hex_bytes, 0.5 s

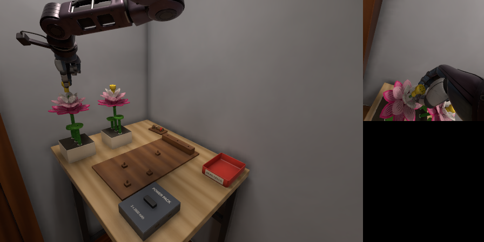R -365 131 577, -5 100 5, -45 -7 89, 16, tips 13 25 104, 20 54 105, 5 51 105, -8 36 47, -18 35 43. Base. Camera 402, 3 38 92, 100 -7 0

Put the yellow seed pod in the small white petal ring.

7FA7E38BA800800800FD8800800800800800800800800800800800800800800800800800800
